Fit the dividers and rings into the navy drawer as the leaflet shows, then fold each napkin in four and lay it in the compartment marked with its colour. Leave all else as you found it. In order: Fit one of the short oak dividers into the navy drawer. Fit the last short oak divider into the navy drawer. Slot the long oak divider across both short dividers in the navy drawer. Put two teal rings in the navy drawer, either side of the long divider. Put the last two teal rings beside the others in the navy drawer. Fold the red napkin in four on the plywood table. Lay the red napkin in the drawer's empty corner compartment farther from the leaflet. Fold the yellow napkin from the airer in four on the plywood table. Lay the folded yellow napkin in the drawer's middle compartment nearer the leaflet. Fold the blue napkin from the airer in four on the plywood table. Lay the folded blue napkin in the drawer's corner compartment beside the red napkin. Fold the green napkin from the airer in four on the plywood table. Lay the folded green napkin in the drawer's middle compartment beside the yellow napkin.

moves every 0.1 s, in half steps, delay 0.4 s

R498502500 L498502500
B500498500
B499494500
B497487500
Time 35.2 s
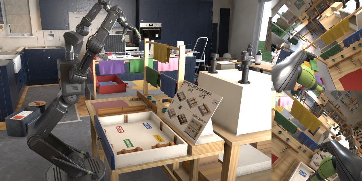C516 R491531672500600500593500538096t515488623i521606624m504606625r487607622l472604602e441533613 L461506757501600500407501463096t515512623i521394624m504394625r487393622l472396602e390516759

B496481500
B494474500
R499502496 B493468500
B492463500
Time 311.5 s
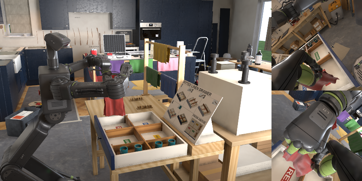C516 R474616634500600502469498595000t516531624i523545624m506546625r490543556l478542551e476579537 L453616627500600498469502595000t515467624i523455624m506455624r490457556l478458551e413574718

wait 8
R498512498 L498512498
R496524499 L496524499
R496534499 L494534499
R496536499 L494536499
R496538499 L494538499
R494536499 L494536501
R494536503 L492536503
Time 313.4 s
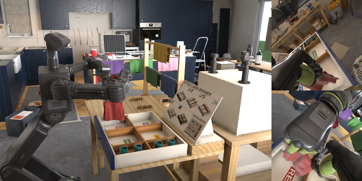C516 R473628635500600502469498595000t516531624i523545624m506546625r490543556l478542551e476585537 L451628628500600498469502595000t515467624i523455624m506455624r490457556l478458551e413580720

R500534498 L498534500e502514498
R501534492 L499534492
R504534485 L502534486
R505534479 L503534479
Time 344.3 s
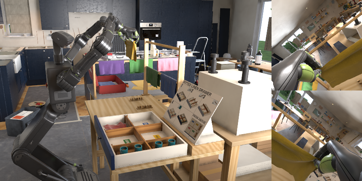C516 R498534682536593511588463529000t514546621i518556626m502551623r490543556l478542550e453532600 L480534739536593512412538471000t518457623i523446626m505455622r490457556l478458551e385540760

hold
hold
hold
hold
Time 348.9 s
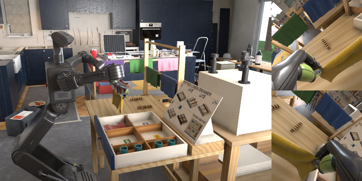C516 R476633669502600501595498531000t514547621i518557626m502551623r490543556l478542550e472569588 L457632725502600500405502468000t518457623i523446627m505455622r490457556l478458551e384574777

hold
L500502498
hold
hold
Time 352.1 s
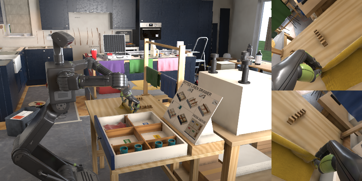C516 R497665676484599495594517531000t514547621i518557626m502551623r490543556l478542550e475585598 L478664732484599495407483469000t518457623i523446627m505455622r490457556l478458551e401588769

R517516504499500504500 L515514506499500504500
R513512504499500504500 L513512504501500504500
R511512505 L512512502499500504500
R506508501500500502500 L508508503
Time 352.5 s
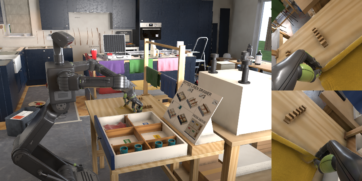C516 R502669677479598493593522530000t514547621i518557626m502551623r490543556l478542550e476589602 L483668734479598493407478469000t518457623i523446627m505455622r490457556l478458551e405591765

hold
hold
L498502498
hold
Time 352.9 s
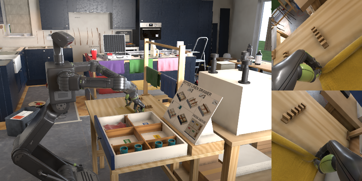C516 R504671678477597493592524530000t514547621i518557626m502551623r490543556l478542550e476591604 L485670734477597492408475469000t518457623i523446627m505455622r490457556l478458551e408592763

Lt502471485
R500500500t503511494i503486494m504496497r500499502l500499501 L498498500t500482491i498511495m500501498r500501502l500501501
R502498500t501490501i505503498m504511501r500499503l501499503 L500496500t498505499i500494499m501484502r500503504l501501502
R502496502t500475504i504514500m502519502r500498508l501498507 L502496502t497521501i500483500m501478503r500502506l501502507
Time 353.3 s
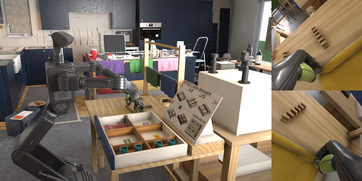C516 R504671678477597493592524530000t514547621i518557626m502551623r490543556l478542550e476591604 L485670734477597492408476470000t518457623i523446627m505455622r490457556l478458551e408593763

R504496501t498472504i501516499m502521502r500499505l501499505 L504496501t496525502i500482499m501478504
R507496503 L508496501i500485499m500482502r500500503
R510496503t500493501m501505501r500500502l500500502 L510496503t500507500i500495499m500491500r500500502l500501502
R512496502t500499500i500501500 L510496503m500497500r500500502
R513496504r500500502l500500502 L513496504r500500502l500500501
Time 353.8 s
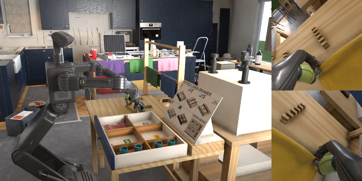C516 R504670678477597493592524530018t516532623i523565626m505565624r490541562l479540555e476590604 L485670735477597492408476469016t516468624i524435626m506438624r490460561l479460556e408592763

R513496504e499492510 L515496504r500500502
R515496504r500499501l500500501 L515496506
R513490504501500494500r500499501 L513490504503500493500
R508484503503500490500 L508486501505500489500
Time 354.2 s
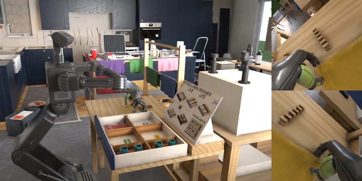C516 R507669679477597493592524530039t515520624i523574625m506574626r490541564l479539558e476590605 L488669735477597492408475470039t515480624i524426625m506426625r490460564l478461559e409592762

R504472499504500487500 L502472500504500487500
R498464498504500487500 L498464498504500487500
R490462497504500487500 L492460497505500489500e482474519
R485464496503500490500 L485464496503500490500e480472517
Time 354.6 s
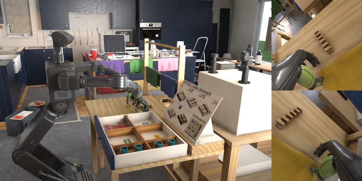C516 R510667680479598493593522531038t515520624i523573625m506574626r490540566l478539559e476589606 L491667736479598493407478469038t515480624i524426625m506427625r490460566l478461559e410591761

R487480496501500494500e499480492 L487478496
R495492497e500490498
Re500496498
hold
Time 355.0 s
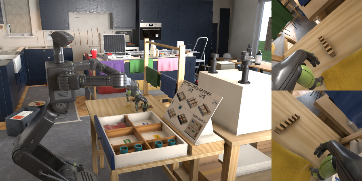C516 R510660680489599496594512531038t515520624i523573625m506574626r490540566l478539559e476585602 L491659736488599496406488469038t515480624i524426625m506427625r490460566l478461559e406586764

R498500500 L498500498500502500500
R496500503502494500500 L493500495500506498500
R497498507502488500500 L490500489500512498500
R497498508502482498500 L488500486500518498500
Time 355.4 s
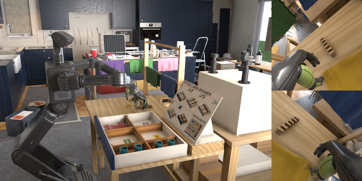C516 R509658680490599497594510531038t515520624i523573625m506574626r490540566l478539559e476583602 L490657736490599496406489469038t515480624i524426625m506427625r490460566l478461559e406585765

R495498511502478498500 L483498480500522498500
R494498513502472498500 L479498477499526496500
R494496515504468497500 L478498473499532494500
R496496517503466495500 L476498471499534496500
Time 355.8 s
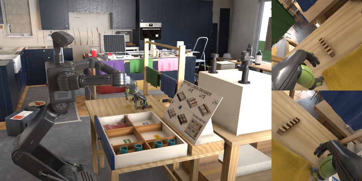C516 R509657681491600497593510537038t515520624i523573625m506574626r490540566l478539559e476583601 L489657735490599497404490475038t515480624i524426625m506427625r490460566l478461559e404585766

R496496517503466495500 L476498471499534496500
R494496515504466497500e499496496 L476498471499534496500
R494496515504466497500 L476498471499534496500
R494496517503466495500 L476498471499534496500
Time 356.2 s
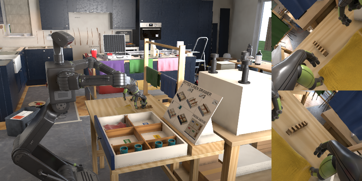C516 R508656684494600497581507559038t515520624i523573625m506574626r490540566l478539559e476584600 L484656729493600499400493499038t515480624i524426625m506427625r490460566l478461559e400586769

R496496517503466495500 L476498471499534496500
R496498515502466498500 L476498471499534496500e489494506
R494498517502466498500 L478498471497534496500e491492505
R492498517504466497500 L478500471497534496500
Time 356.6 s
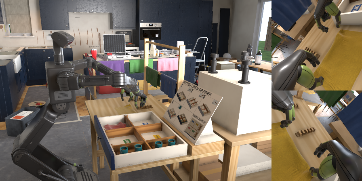C516 R507655688497600498566504575038t515520624i523573625m506574626r490540566l478539559e476584599 L480656724496600500402496521038t515480624i524426625m506427625r490460566l478461559e397586771

R490500518504466497500 L482502472499534496500
R486510518502466498500 L486510470500534498500
R485518520502466500500 L492514469498534498500
R483520521502466500500e499530520 L494518469498534498500
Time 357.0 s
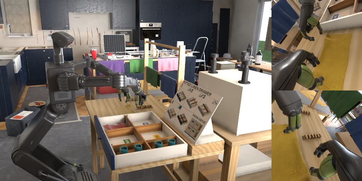C516 R507654692499600499542501591038t515520624i523573625m506574626r490540566l478539559e476587600 L475655717499600500412499548038t515480624i524426625m506427625r490460566l478461559e396585772

R483520521502466500500e497526523 L494520469500534500500
R483520521502466500500 L494518471500534500500
R482522519500464500500 L494520471500534498500
R481520521500464500500 L494518471500534498500
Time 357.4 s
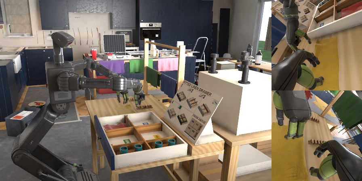C516 R504657696500600501521500598038t515520624i523573625m506574626r490540566l478539559e475593603 L473657711500600499425501566038t515480624i524426625m506427625r490460566l478461559e398589771

R481518521502466498500 L494518469500534500500
R484520518502470498500 L494518473500530500500
R486520514500476500500 L497518476500526498500
R488518512500482500500 L498518484500518498500
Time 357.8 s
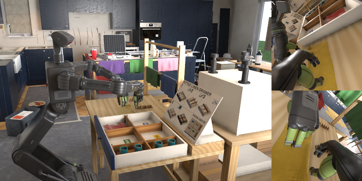C516 R500661701499600501492499600038t515520624i523573625m506574626r490540566l478539559e474599610 L472661704501600499447501585038t515480624i524426625m506427625r490460566l478461559e401594768

R491516507500488500500 L498518488500512500500
R493518505500492500500 L499518492500508500500
R495518505500494500500 L501518492500506500500
R496510503500496500500
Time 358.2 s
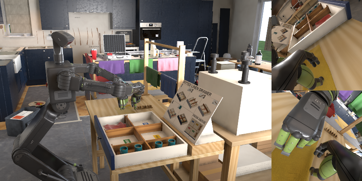C516 R497665704499600502475498597038t515520624i523573625m506574626r490540566l478539559e473604616 L472665699501600499463502593038t515480624i524426625m506427625r490460566l478461559e405599764

hold
L498500500500500500500
hold
R500504498 L500504500
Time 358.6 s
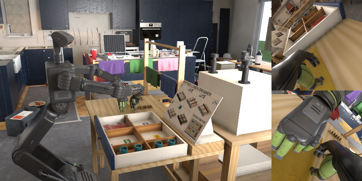C516 R496668706499600502469498595038t515520624i523573625m506574626r490540566l478539559e471606619 L472668698500600498468502595038t515480624i524426625m506427625r490460566l478461559e406602763

R500510498 L500510500
R498518500 L498516498e504502497
R498522500 L498520498e504502497
R498522500 L498520498
R500520498 L498520500
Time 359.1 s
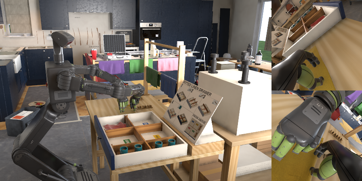C516 R496668705499600502469498595038t515520624i523573625m506574626r490540566l478539559e471607619 L472669698500600498468502595038t515480624i524427625m506427625r490460566l478461559e406602762

R498520498e499502504 L498520500
R498516498 L498516500
hold
Lt500497500i500501500m500501500
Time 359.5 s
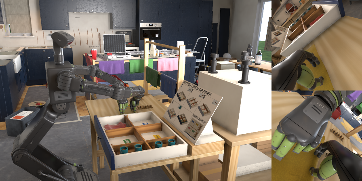C516 R496673706499600502469498595038t515520624i523573625m506574626r490540566l478539559e471609620 L472672698500600498468502595038t515480624i524426625m506427625r490460566l478461559e407604762

Lt500493499i500503499m500503499r500500498l501500498
Rt500504501i500496501m500495500 Lt500487498i499506499m500506498r500500497
Lt502477495i499511498m500510497l501500497
Ri500495500m500494500 Lt503470491i499515497m499514496r500500497
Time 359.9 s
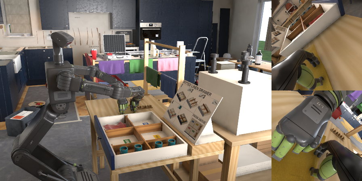C516 R496673706499600501469498595039t515520624i523573625m506573626r490540566l478539559e471608621 L472673698501600499468502595038t515480624i524427625m506427625r490460566l478461559e407604762

Rt500506500i500493500m500494500 L498514500t503476491i499514497m499513496r500500497l500500498
Rt500506500i500493500m500494500 Lt502485493i499512497m500510497l500500498
Rt499503500i500494500m500494500 Lt501488495i499510498m500509498r500500497l500500498
Rt499501499i500493499m500494499 Lt501487495i499510498m500509498l500499498
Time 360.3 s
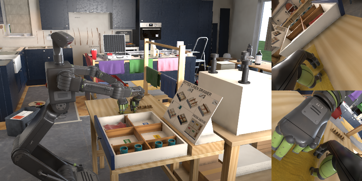C516 R496673706500600501469499595033t515521625i523569626m506568626r490540566l478539559e471608621 L472673697501600498469502595006t517459619i523437623m506438622r490460563l479461556e407604762

Ri500493499m500494499 Lt501486494i498511497m499510497r500499497l500499498
Ri500494500m500495500 Lt501484493i498513496m499511496l500499498
Ri500496500m500496500 Lt501483492m500511495r500499498l500499498
Ri500495500m500496500 Li498514496m500511495r500499499
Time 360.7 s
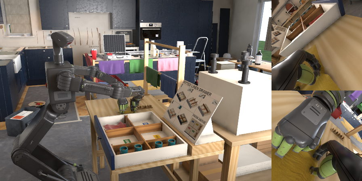C516 R496673706500600501469499595024t515522625i523561626m506561625r490540566l478539559e471608621 L472673697501600498468503595000t518454619i523441623m506443622r490460559l479460554e407604761

Ri500495500m500495500 Lt501482491i498514495m500512495r500499499l500499499
Ri500495500m500495500 Lt501481491i498515495r499499499
Ri500494499m500495500 Lt501480490i498515494m500512494r499499499
Rt500502500m500495500 Lm499513494r500499499
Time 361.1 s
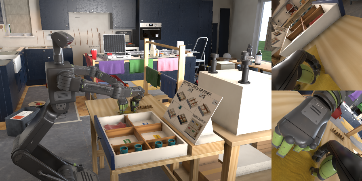C516 R496673706499600501469498595019t515521624i524555626m506555625r490540566l478539559e471608621 L472673697501600498468503595000t518454620i523442624m506444623r490459557l478459551e407604761

Rt500511499i499495498m500497498 Lt501479489i498516493
Rt502524495i497490496m499492495r500500498l501500498 Li498516494m499513493
Rt503535489i495486494m498488492r500500497 Li497516494
Rt503532488i495487494m499488493l501500497 Lt501483491m501509495
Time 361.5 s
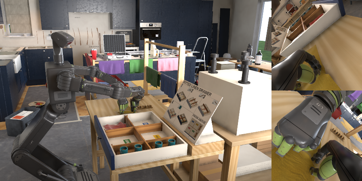C516 R496673706499600502469498595013t515521624i524549625m506549625r490540566l478539559e471608621 L472673697501600497468503595000t518454620i523443625m506445624r490458556l478458551e407604761

Rt503530488i495487493m498488493r500500497 Li496513495
Rm498488494r500500497l500500498 Lt498509506i500501501m500496505r500502510l501503509
Rt503530487m498488493r500500497l500500498 Li500502501m499498505
Rt503530487r500500497l500501498 Lt497506504i500503501m500499504
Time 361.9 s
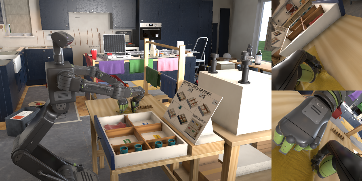C516 R496673706499600501469498595000t516533623i523543623m506543622r490540563l479539557e471608621 L472673697501600498468503595000t517449619i524446624m506453620r490457556l478458551e407604761

R500502500l500501498 L500502500500500500500t498502502i499505500m500500502
Rr500501497l500501498 Li499506499
Rt503530486l500501498 Lt498500501i499507498
Rl500501498 Lt499498500i498507498m500501500
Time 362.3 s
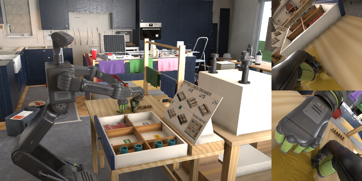C516 R496673706499600502469498595000t516534623i523545624m506543623r490540559l479540554e471608621 L472673697501600497468503595000t517453623i525447626m506454624r490459565l479461560e407604762

Rr499501499 Lt500487493i496513495m499506496r500500498l500499498
Rt502530486 Lt502475486i493518492m499512492r500500497l501500497
Rr499501499 Lt503472483i493520491m499513491l501500497
Rr500502499 Lt503476486i492516493m499510494r500500497l501500497
